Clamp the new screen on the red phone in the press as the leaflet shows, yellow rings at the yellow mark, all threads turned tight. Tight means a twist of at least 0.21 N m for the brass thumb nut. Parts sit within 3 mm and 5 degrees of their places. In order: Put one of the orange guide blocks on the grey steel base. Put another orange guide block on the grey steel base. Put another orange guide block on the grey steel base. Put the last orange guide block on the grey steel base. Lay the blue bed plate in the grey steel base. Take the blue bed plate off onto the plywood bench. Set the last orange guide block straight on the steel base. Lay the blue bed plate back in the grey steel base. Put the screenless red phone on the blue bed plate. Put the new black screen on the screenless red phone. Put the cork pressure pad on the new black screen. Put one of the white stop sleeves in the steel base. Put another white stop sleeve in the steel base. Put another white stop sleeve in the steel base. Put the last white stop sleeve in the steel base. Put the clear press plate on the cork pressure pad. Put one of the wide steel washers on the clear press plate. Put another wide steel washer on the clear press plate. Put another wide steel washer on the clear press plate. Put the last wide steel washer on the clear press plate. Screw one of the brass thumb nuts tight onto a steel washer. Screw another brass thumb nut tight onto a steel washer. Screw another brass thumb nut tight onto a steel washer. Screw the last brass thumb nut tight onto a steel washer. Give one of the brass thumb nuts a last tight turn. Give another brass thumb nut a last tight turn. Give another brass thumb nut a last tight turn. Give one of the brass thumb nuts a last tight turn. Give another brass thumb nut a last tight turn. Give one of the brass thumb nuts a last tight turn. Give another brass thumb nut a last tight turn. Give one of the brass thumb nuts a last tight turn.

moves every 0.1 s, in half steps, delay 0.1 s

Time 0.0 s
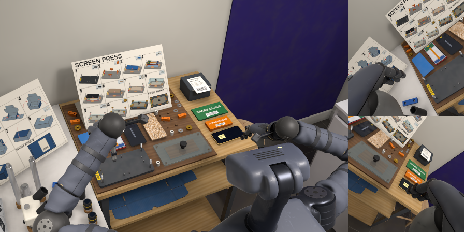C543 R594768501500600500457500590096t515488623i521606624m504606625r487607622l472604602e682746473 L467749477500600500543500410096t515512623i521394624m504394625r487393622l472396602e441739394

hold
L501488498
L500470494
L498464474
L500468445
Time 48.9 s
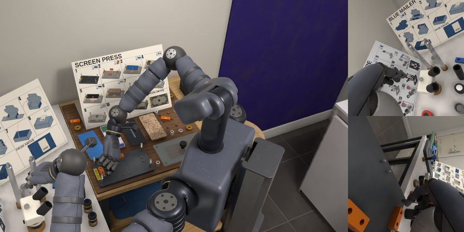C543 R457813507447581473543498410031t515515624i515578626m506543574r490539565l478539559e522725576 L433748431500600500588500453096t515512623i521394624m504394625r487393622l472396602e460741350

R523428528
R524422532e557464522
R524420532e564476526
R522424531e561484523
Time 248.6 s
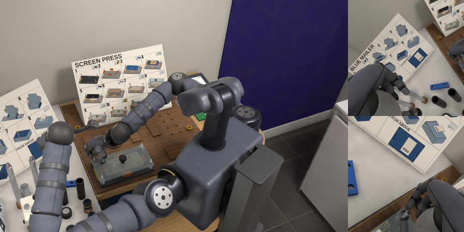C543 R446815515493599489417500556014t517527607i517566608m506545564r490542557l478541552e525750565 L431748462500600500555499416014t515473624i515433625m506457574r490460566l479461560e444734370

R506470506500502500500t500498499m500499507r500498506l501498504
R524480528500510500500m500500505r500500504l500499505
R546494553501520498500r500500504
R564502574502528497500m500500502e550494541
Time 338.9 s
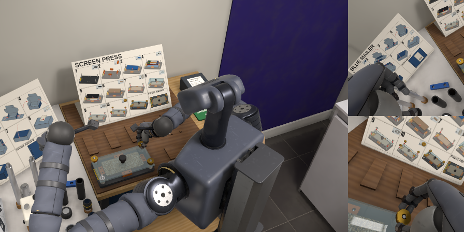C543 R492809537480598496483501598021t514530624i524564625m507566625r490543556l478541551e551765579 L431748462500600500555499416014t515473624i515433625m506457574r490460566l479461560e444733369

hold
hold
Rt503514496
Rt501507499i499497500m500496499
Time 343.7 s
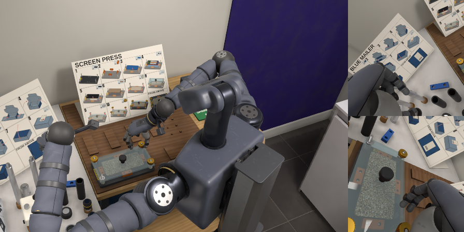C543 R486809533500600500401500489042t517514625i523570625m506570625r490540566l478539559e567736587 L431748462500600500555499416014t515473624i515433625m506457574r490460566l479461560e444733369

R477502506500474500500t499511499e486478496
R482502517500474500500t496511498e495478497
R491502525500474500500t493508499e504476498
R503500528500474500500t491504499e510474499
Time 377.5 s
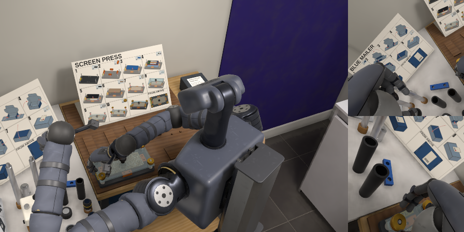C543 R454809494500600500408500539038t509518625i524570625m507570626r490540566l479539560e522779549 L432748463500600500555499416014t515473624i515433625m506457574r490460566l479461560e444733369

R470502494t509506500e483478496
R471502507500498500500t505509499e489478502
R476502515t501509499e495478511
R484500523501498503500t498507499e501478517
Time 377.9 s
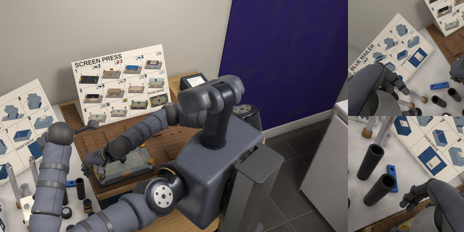C543 R449809493500600499407500538034t520521625i524570625m507570626r490540566l479539560e519774549 L431748462501600500555499416014t515473624i515433625m506457574r490460566l479461560e444733369

R494500527502498501500t497505499e506480523
R504500529500498500500t495503500e512488525
R514502526500498500500t494500500
R521500519500496500500t492497501
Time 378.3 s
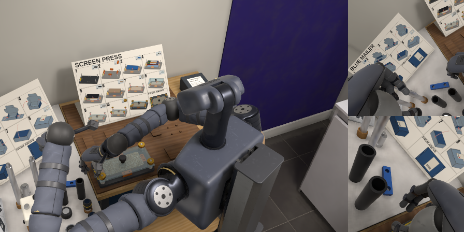C543 R448809497500600500407500537025t521530623i524570625m507570626r490540566l479539560e521771553 L431748462501600500555499416014t515473624i515433625m506457574r490460566l479461560e444733369

R527500511t492494501
R528500497t493491501
R528500487500498500500t495489501
R520498477500496500500t498488502
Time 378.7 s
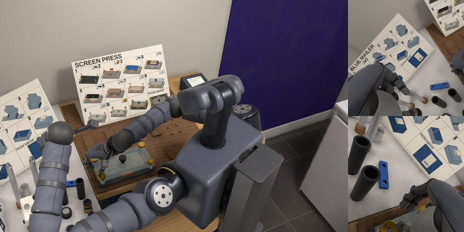C543 R452809499500600500406500535024t511531623i524570625m507570626r490540566l479539560e524772556 L431748463501600500554499416014t515473624i515433625m506457574r490460566l479461560e444733369

R510498471t502489502
R498500470500498500500t504492502
R487500472500498500500t507497501
R479502481500496500500t507501500e481486485
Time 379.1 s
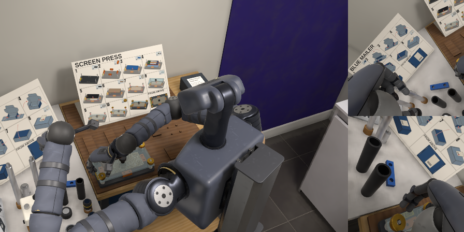C543 R454809494500600500406500534039t509516625i524570625m507570626r490540566l479539560e522773552 L431748462500600500555499416014t515473624i515433625m506457574r490460566l479461560e444733369

R475502491t507505500e484478492
R473502504500498500500t504507499e488476499
R475502512t501509499e492478502
R481502521500498500500t499509499e501486510
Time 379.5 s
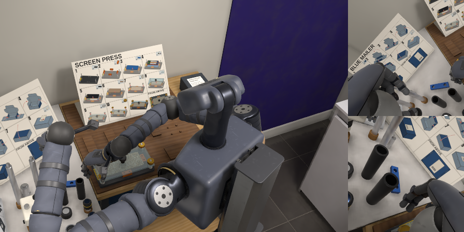C543 R449810492500600500405500531039t519516625i524570625m507570626r490540566l479539560e519768551 L431748462500600500555499416014t515473624i515433625m506457574r490460566l479461560e444733369

R489500527t496509499
R500500532500498500500t495508499
R510500531t493504499
R520500523502496501500t491500500
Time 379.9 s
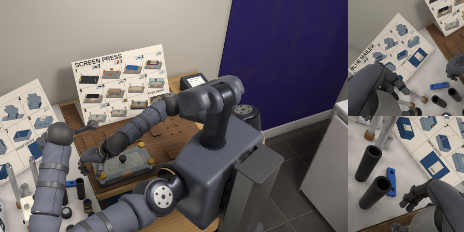C543 R447810496500600499405500530026t521529623i524570625m507570626r490540566l479539560e521767555 L431748462501600500555499416014t515473624i515433625m506457574r490460566l479461560e444733369

R527500513t492496500
R529500503t493493501
R527500489500498500500t497492501
R521500480t500491502
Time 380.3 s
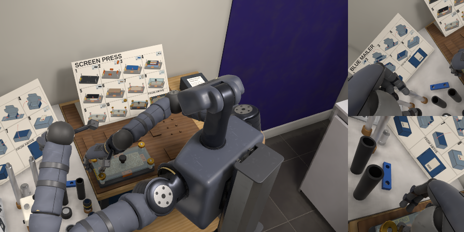C543 R452809499499600500404499529026t511529623i524570625m507570626r490540566l479539560e524768558 L431748463501600500554499416014t515473624i515433625m506457574r490460566l479461560e444733369

R512500475498496499500t502492502
R503498471t504493502
R493498471500498500500t507496501
R482500476500498500500t509500501
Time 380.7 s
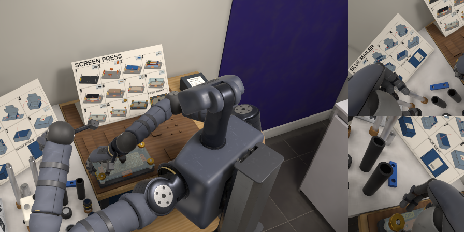C543 R454809494500600499404500527037t507518625i524570625m507570626r490540566l479539560e522769555 L431748463500600500554499416014t515473624i515433625m506457574r490460566l479461560e444733369

R474502485500498500500t510504500
R471502497500498500500t508508499e488490489
R473502508t505511499
R478502519500498500500t501510499
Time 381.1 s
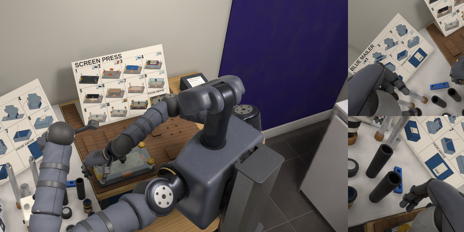C543 R449810491500600500403500525039t519517625i524570625m507570626r490540566l479539560e519767553 L431748462500600500555499416014t515473624i515433625m506457574r490460566l479461560e444733369

R485500526t498510499
R496500531502498501500
R506500531t495503499
R517500526500498500500t493499500
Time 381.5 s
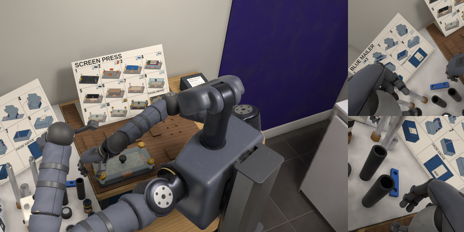C543 R447810496500600500403500524026t523529623i524570625m507570626r490540566l479539560e521767555 L431748462501600500555499416014t515473624i515433625m506457574r490460566l479461560e444733369

R523500516500496500500t492496501
R528500505t491492501
R529500493500498500500t493489502
R526500483500498500500t496487502
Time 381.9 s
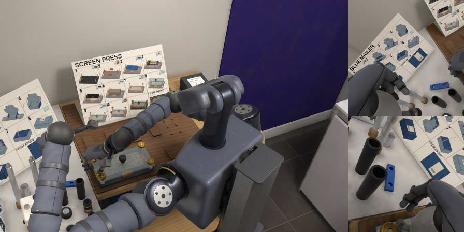C543 R451809499500600500403500523022t513533622i524570625m507570626r490540566l479539560e524768559 L431748463501600500555499416014t515473624i515433625m506457574r490460566l479461560e444733369

R518500476500496500500t500487503
R517502475t503489502
R519504479t506494501
R514504490t505499500
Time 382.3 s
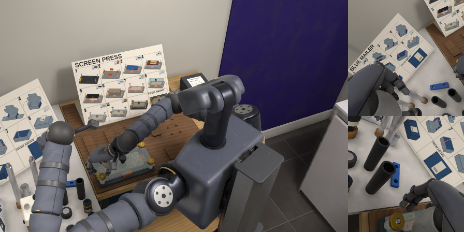C543 R455810494500600500402500521036t511519625i524570625m507570626r490540566l479539560e524769558 L431748462501600500555499416014t515473624i515433625m506457574r490460566l479461560e444733369

Rt503504500
Rt502505500
R500500500
R500500500500504500500
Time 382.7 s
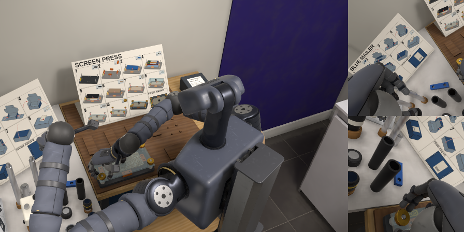C543 R457810494500600500402500521034t515522625i524570625m507570626r490540566l479539560e524769558 L431748462501600500555499416014t515473624i515433625m506457574r490460566l479461560e444733369

R501500498500526500500e485500483
R498500499500550500500
R485498497500540500500
R470494494500518500500
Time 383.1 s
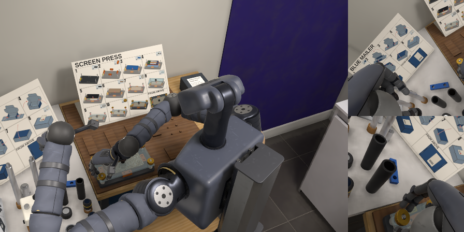C543 R456810493500600499409500542033t515522625i524570625m507570626r490540566l479539560e520771552 L431748462500600500555499416014t515473624i515433625m506457574r490460566l479461560e444733369

R466496497
R467498502t501505499
R472500510t501508499
R477502520t500510498
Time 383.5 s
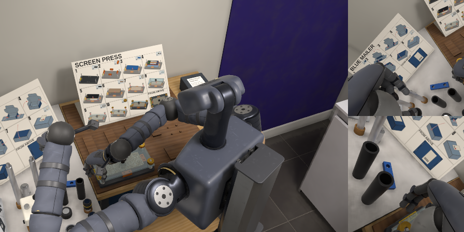C543 R450810492500600499411500546039t517517625i524570625m507570626r490540566l479539560e517770549 L431748462500600500555499416014t515473624i515433625m506457574r490460566l479461560e444733369

R487502527t497510498
R498502532t496508498
R508502532t493505499
R518500527t493500500
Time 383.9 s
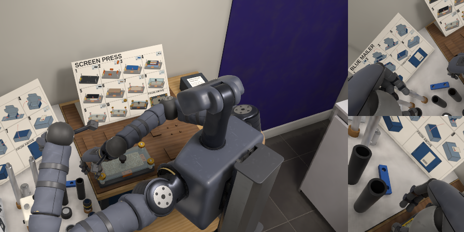C543 R447810497500600500411500546026t519529623i524570625m507570626r490540566l479539560e519770551 L431748462501600500555499416014t515473624i515433625m506457574r490460566l479461560e444733369

R526500515t494497501e516496523
R527498503t496495501
R524498492t498494502
R523500484t500493501
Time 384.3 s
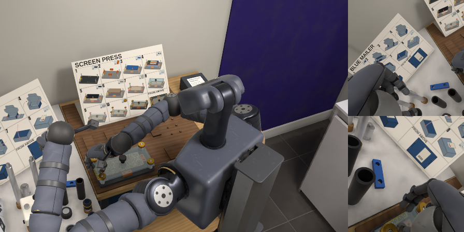C543 R452810500499600500411500546027t511529623i524570625m507570626r490540566l479539560e522769555 L431748463501600500555499416014t515473624i515433625m506457574r490460566l479461560e444733369

R516500477t502493502
R504498472t504493501
R494498469t506494501
R485500473t508497501
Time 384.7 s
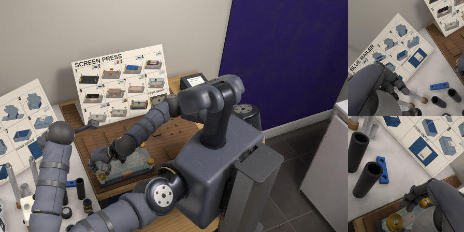C543 R455810496500600500411500546035t508521624i524570625m507570626r490540566l479539560e520770552 L431748463500600499554499416014t515473624i515433625m506457574r490460566l479461560e444733369

R476500482t509501500
R473500494t508505500
R474502507t505507499
R477502516t501507499
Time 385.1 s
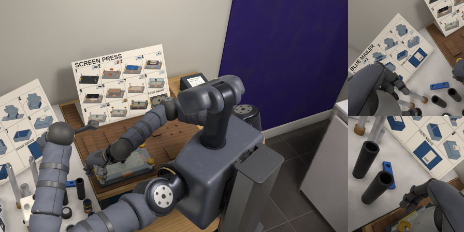C543 R450810492500600500411500546037t518518625i524570625m507570626r490540566l479539560e518770549 L431748462501600500555499416014t515473624i515433625m506457574r490460566l479461560e444733369

R484502523t499507499
R494502527t497505500
R504502529
R514502526e515494524
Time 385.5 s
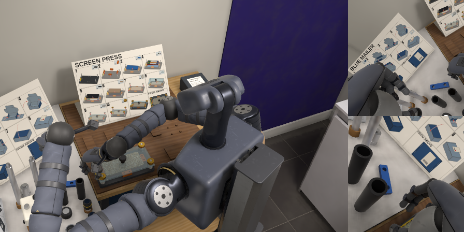C543 R447810497500600499411500546030t523526624i524570625m507570626r490540566l479539560e519770551 L431748462501600500555499416014t515473624i515433625m506457574r490460566l479461560e444733369

R524500518t492498500
R529500510t491495500
R529500496t491492501
R527500485t494490501
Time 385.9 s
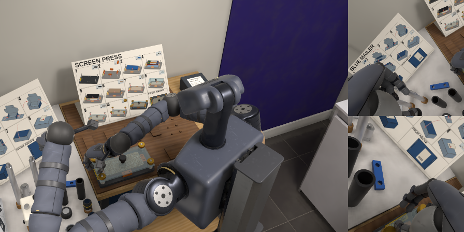C543 R451810501499600500411499546024t515531623i524570625m507570626r490540566l479539560e522769555 L431748463501600500555499416014t515473624i515433625m506457574r490460566l479461560e444733369

R520500477t498491501
R512500472t501491501
R498500470t503493501
R489500473t505497501
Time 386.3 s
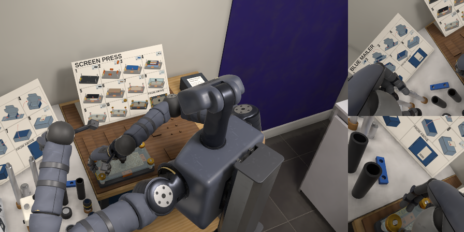C543 R455810496500600500411500546035t508520624i524570625m507570626r490540566l479539560e520770552 L431748463500600500554499416014t515473624i515433625m506457574r490460566l479461560e444733369

R482500481t507501501
R476500489t508504500
R473502501t508507500
R472502510t505510499
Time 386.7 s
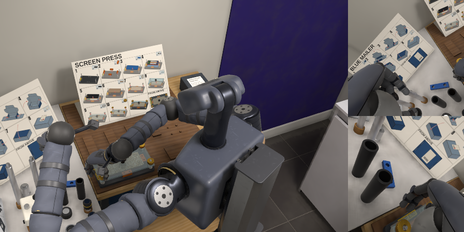C543 R451810493500600500411500546042t514513625i524570625m507570626r490540566l479539560e518770549 L431748462500600500555499416014t515473624i515433625m506457574r490460566l479461560e444733369

R472502513t502512499
R474502509t499512499
R502498489t498506499e495494497
R534496470t497500500
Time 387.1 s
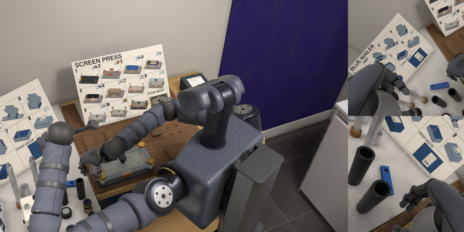C543 R446811494500600500411500546030t518525624i524570625m507570626r490540566l479539560e517769548 L431748462501600500555499416014t515473624i515433625m506457574r490460566l479461560e444733369

R553500485
R554504512500494500500t498497501
R537504520500462500500t499498500
R515504510501426498500e543480565
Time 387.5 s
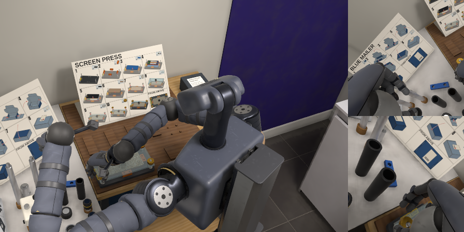C543 R456811493499600500409499541032t516524625i524570625m507570626r490540566l479539560e522771554 L431748462501600500555499416014t515473624i515433625m506457574r490460566l479461560e444733369

R502502504501406498500e541468561
R500500500498402499500
R498498499497406501500
R498498499499410502500e516458530
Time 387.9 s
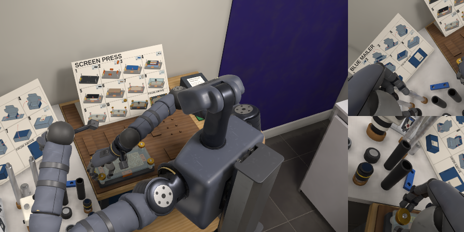C543 R457811493501600500403501475032t515523624i524570626m507570626r490540566l479539560e530764565 L431748462501600500555499416014t515473624i515433625m506457574r490460566l479461560e444733369

R499496502499414502500
R498496503497418501500
R497498501498420499500
R498500499500418500500
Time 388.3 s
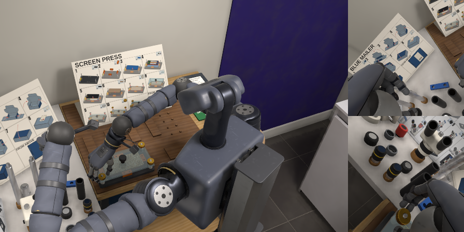C543 R457811494500600500436500423032t515523624i524570625m507570626r490540566l479539560e529759567 L431748462500600500555499416014t515473624i515433625m506457574r490460566l479461560e444733369

R498500499500416500500
R498498499498410499500
R498498499498406499500
R500500500499434502500
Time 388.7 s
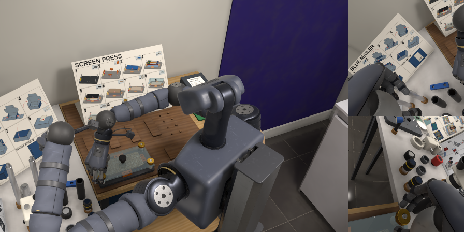C543 R457811494500600500495500400032t515523624i524570625m507570626r490540566l479539560e520762557 L431748462500600500555499416014t515473624i515433625m506457574r490460566l479461560e444733369

R500500500499472502500
hold
hold
hold
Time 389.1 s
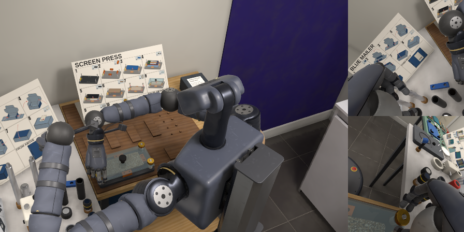C543 R457811493500600499516499401032t515523624i524570625m507570626r490540566l479539560e519762554 L431748462500600500555499416014t515473624i515433625m506457574r490460566l479461560e444733369

hold
Rt500505500i500495500m500494499
hold
Ri500495500m500494500
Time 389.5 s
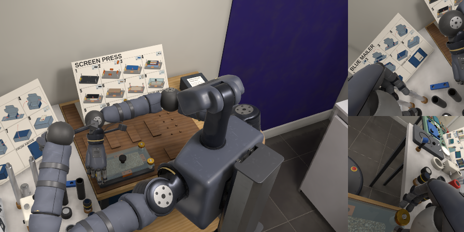C543 R457811493500600499516499401028t515525624i524568626m507567625r490540566l479539560e519762554 L431748462501600500555499416014t515473624i515433625m506457574r490460566l479461560e444733369

Rt500504500i500494500m500495500
Rt500499500i500494500m500501500
Rt500502499i500499499m500499499
Rt501507498i499498498m500497498r500500498l500500499
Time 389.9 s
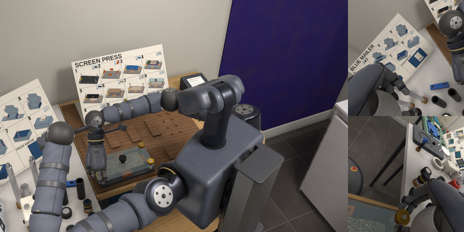C543 R457811493500600499516499401023t515526625i524564626m507565626r490540566l479539560e519762554 L431748462501600500555499416014t515473624i515433625m506457574r490460566l479461560e444733369

Rt501510498i499497499m499495499r500500497l501500497
R500500500502516501500t501508498i499496499
R500500500503554499500r500500497l501500497e528492538
R501500498503582499500r500500497l500500497
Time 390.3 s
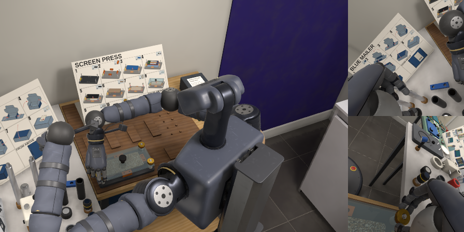C543 R457811493500600500506500400021t515528624i524564625m506564625r490540564l479539557e521762558 L431748462501600500555499416014t515473624i515433625m506457574r490460566l479461560e444733369

R500500500500590500500
R500500500499588502500t501509498i499496499m500496498r500500497l500500498
R500500500499584502500t502508498r500500497l501501498e526484529
R500500500500580500500t503508499
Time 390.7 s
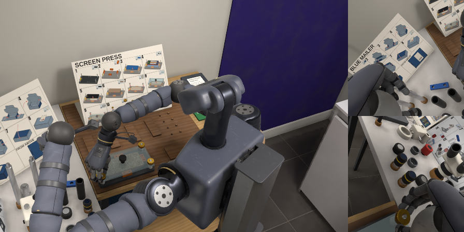C543 R457811493500600501445501417021t513528624i524564625m506564625r490540560l479539554e529758567 L431748462501600500555499416014t515473624i515433625m506457574r490460566l479461560e444733369

R501500498500580500500t505508499r500501498l500501498e505504503
R501500498500584500500t507510499i499495499r500501498
R500498500499588502500t505509498
R500500500502594501500t506510497m500495498r499501499l500501499
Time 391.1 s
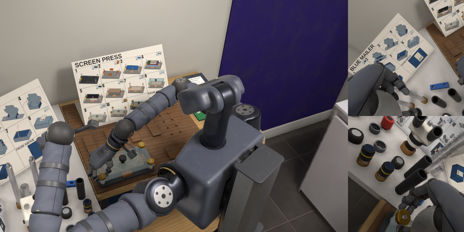C543 R457811493500600501407501463021t512528624i523564625m506564625r490541558l479540552e528761566 L431748462501600500555499416014t515473624i515433625m506457574r490460566l479461560e444733369

R501500498502598501500t506511497i499494498r499501499
R499500497502600501500e452522439
R500500500502588501500m500494498r500501499l500501499
R500500500502552501500t506510498r500502499
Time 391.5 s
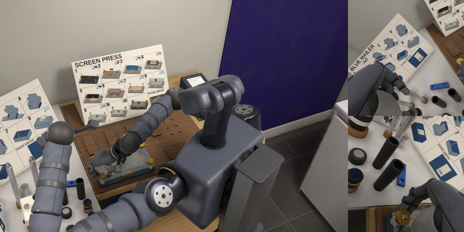C543 R457811493500600500405500531021t512528624i524563625m506565625r490541557l478541551e520766555 L431748462500600500555499416014t515473624i515433625m506457574r490460566l479461560e444733369

R502500501501520498500
R502500501
hold
Rt503507498i499497499m500495498
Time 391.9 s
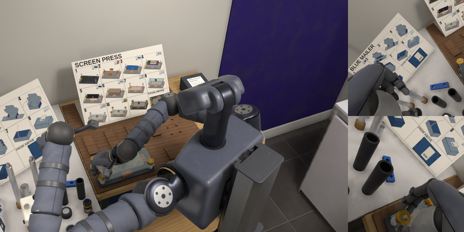C543 R457811493500600501411500545021t515528624i524563625m506565625r490543556l478542550e519767552 L431748462501600500555499416014t515473624i515433625m506457574r490460566l479461560e444733369

Rt500502500i500499500m500499500
Rt500499500i500501500m500501500
Rt500497500i500502500m500502500
Rt500496500i500504500m500504500
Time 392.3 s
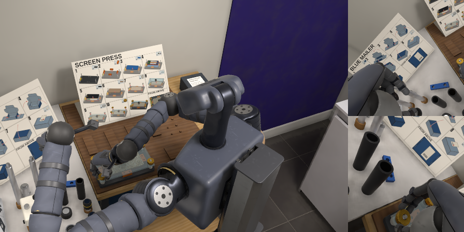C543 R457811493500600501411500545024t515526624i524565625m506567625r490543556l478542550e519767552 L431748462501600500555499416014t515473624i515433625m506457574r490460566l479461560e444733369

hold
Rt500498500
Ri500502500m500501500r500498503l500498504
R500498500500488500500i500502500r500499503l500499503
R500500500500450500500r500498507l501498506
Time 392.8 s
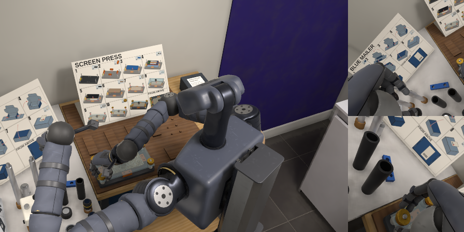C543 R457811493500600501411500545031t515524624i524569625m507570626r490542557l478541552e519766553 L431748462501600500555499416014t515473624i515433625m506457574r490460566l479461560e444733369

R500500500498414499500r500499504l501499502e543476562
R502500501498400499500l501498503
R502498501498400499500r500500502l501499503
R502500501498406499500e526462537
